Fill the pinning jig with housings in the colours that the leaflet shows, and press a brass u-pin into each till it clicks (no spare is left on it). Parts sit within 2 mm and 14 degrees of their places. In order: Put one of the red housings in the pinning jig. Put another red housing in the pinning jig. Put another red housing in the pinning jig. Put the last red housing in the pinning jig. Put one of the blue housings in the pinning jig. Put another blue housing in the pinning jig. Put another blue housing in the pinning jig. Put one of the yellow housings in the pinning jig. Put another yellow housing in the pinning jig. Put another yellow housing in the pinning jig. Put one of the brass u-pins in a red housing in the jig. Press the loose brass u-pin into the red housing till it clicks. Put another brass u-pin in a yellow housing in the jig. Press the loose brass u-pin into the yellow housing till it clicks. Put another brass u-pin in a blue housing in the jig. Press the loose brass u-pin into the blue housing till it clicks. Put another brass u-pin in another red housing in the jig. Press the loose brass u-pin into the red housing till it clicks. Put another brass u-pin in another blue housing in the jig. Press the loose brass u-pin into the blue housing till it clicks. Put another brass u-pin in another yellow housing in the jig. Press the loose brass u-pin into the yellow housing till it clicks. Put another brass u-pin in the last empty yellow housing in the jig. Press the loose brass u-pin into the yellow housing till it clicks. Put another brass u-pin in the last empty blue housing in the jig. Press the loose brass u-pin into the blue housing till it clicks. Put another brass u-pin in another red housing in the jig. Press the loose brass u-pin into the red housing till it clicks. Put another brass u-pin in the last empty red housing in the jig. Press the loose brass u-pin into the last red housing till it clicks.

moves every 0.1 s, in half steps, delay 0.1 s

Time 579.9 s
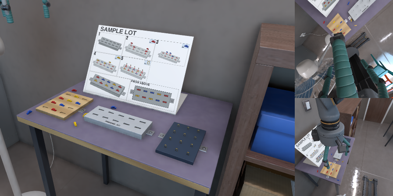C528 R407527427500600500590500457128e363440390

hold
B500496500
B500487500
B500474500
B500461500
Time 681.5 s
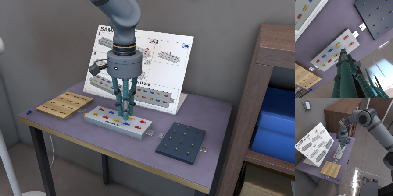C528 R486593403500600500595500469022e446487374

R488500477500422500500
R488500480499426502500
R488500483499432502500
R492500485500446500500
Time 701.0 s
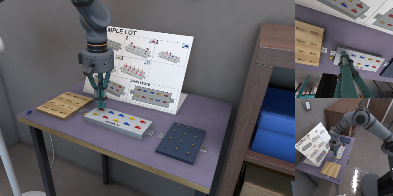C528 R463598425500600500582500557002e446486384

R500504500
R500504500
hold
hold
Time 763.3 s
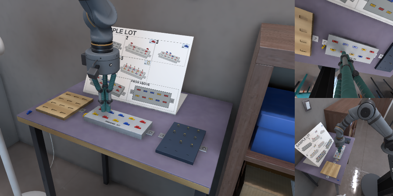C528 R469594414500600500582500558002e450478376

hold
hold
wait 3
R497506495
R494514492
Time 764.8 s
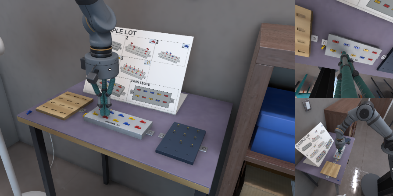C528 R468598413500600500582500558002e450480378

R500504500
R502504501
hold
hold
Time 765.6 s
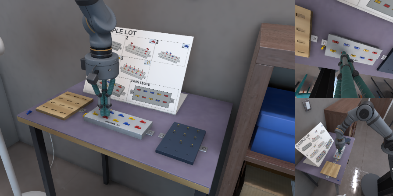C528 R469598413500600500582500558002e450480378

hold
R500502500
R500504500
R500504500
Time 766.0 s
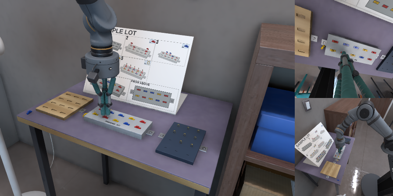C528 R469597413500600500582500558002e450480377

R500504500
R500504500
R500506500
hold
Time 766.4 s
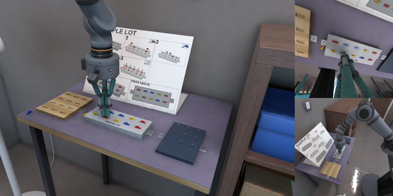C528 R469598413500600500582500558002e451480378

hold
R500504500
hold
hold
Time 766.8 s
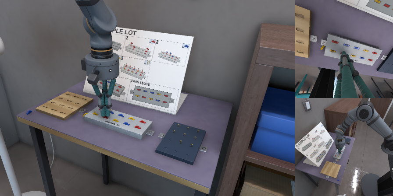C528 R469599413500600500582500558002e451480378

hold
hold
R500506500
hold
hold
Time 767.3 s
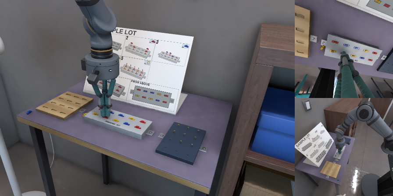C528 R469599413500600500582500558002e451480378

R500500500
R500494500
R499492502
R497492500
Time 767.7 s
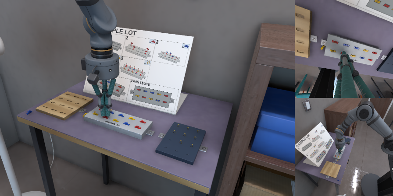C528 R469598413500600500582500558002e450480378

hold
R500502500
R502504501
R500504500
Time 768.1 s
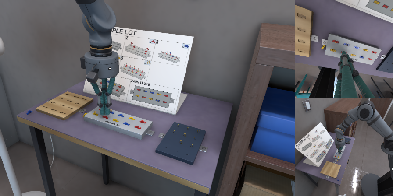C528 R469597413500600500582500558002e450480377

R500504500
R500506500
hold
R500504500
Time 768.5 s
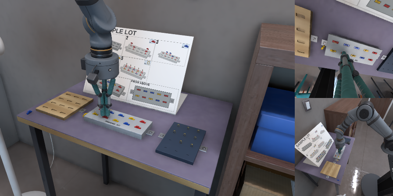C528 R469598413500600500582500558002e451480378

hold
hold
hold
R500504500
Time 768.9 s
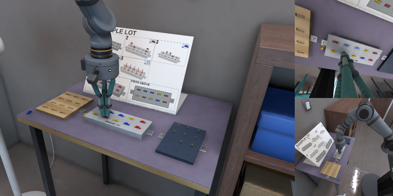C528 R469599413500600500582500558002e451480378

hold
hold
hold
R500498500
R500492500
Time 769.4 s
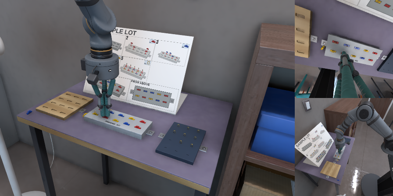C528 R469599413500600500582500558002e451480378

R500488500
R500486500
R505480504
R506478508
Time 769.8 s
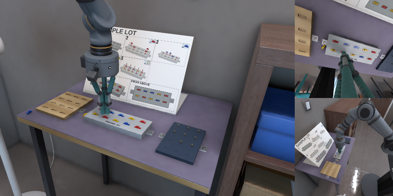C528 R469596413500600500582500558002e450479377

R505484507
hold
hold
hold
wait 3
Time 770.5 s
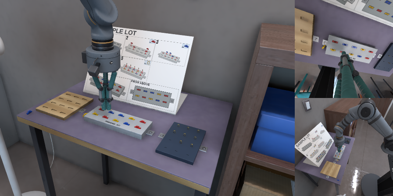C528 R470593414500600500582500558002e450478376

R495508496
R494514492
R495516493
R498514496
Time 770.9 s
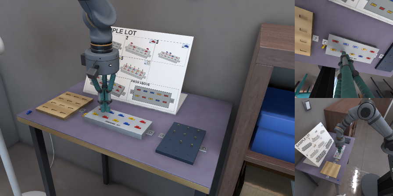C528 R469595413500600500582500558002e450478377

R498510499
R500508500
R500508500
R500506500
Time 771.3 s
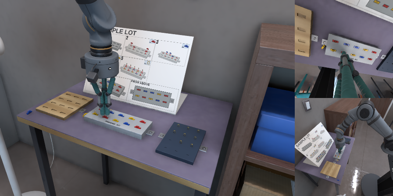C528 R469597413500600500582500558002e450479377

R500504500
R500504500
R500504500
R500504500
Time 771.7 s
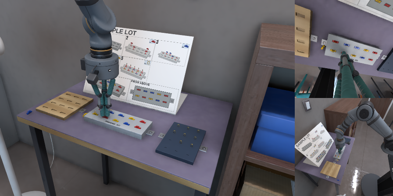C528 R469599413500600500582500558002e450480378

hold
hold
hold
R500504500
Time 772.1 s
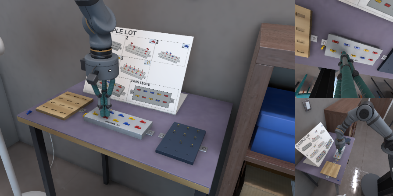C528 R469599413500600500582500558002e451480378

R500506500
hold
hold
hold
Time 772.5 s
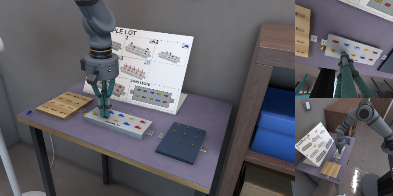C528 R468599413500600500582500558002e451480378

R502500501
R502494501
R502492501
R502492501
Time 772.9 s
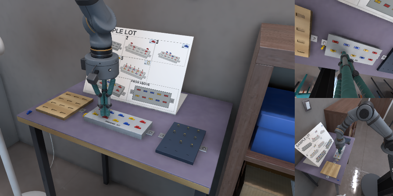C528 R469598413500600500582500558002e450480378

hold
R500502500
R500504500
R500504500
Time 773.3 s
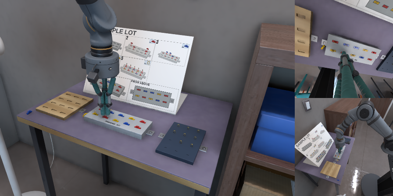C528 R469598413500600500582500558002e450480377

R500504500
R500506500
R500506500
R500504500
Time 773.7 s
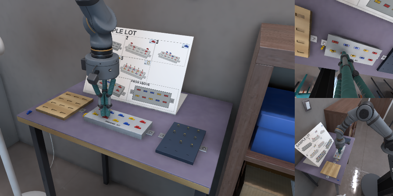C528 R469599413500600500582500558002e451480378

hold
hold
hold
R500498500
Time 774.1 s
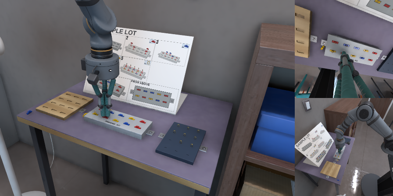C528 R469599413500600500582500558002e451480378

R500494500
R498492499
R498494499
hold
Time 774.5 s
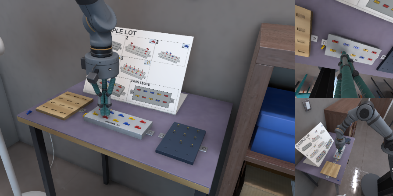C528 R469597413500600500582500558002e450480377

R500502500
R500504500
R500504500
R500504500
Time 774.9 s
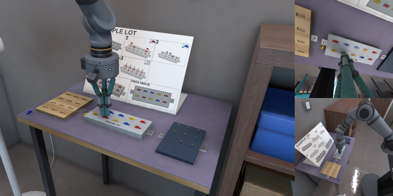C528 R469598413500600500582500558002e450480378

R500504500
R500504500
R500504500
hold
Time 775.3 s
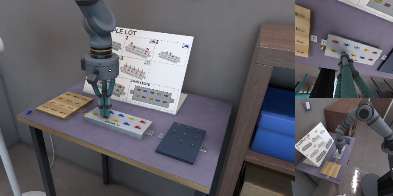C528 R469599413500600500582500558002e451480378

hold
hold
hold
hold
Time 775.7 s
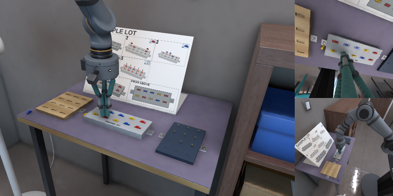C528 R469599413500600500582500558002e451480378

R500504500
R500506500
hold
hold
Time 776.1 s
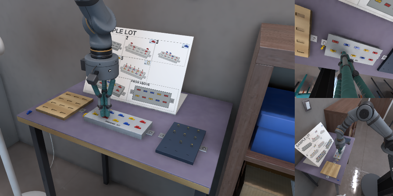C528 R469599413500600500582500558002e451480378

hold
R502500501
R502494501
R500488500
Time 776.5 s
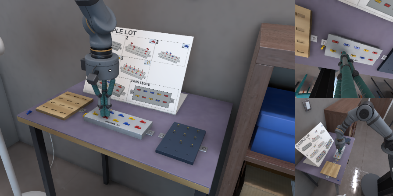C528 R469598413500600500582500558002e451480378

R500484500
R503480505
R505478509
R504484508
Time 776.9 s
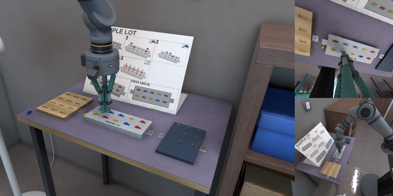C528 R469594414500600500582500558002e450478376

hold
R500500500
hold
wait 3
R498506496
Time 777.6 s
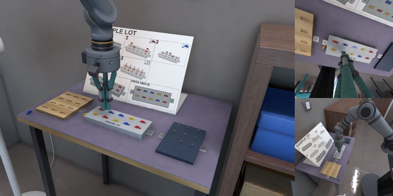C528 R469593414500600500582500558002e450478376

R495514493
R495516493
R497514497
R498512499
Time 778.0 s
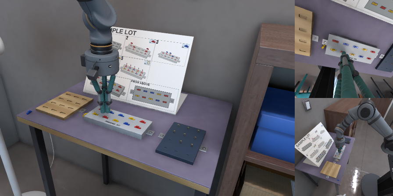C528 R469596413500600500582500558002e450479377

R500510500
R500506500
R500504500
R500504500
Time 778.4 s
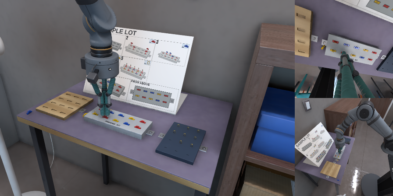C528 R469598413500600500582500558002e450480378

R500506500
R500506500
R500504500
hold
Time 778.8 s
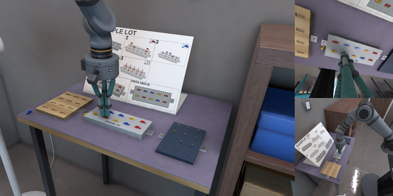C528 R469599413500600500582500558002e451480378

hold
hold
R500500500500500500510
R500500500500500500507
hold
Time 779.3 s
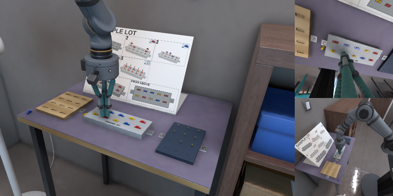C528 R469599413500600500582500558003e451481378

hold
hold
hold
R500494500
R500486500
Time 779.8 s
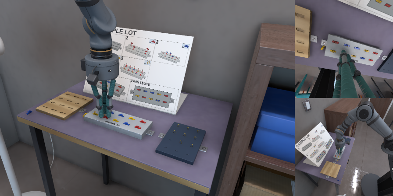C528 R469599413500600500582500558013e451481378

R497486500
R495490503500500500487
R492496504
R492502504
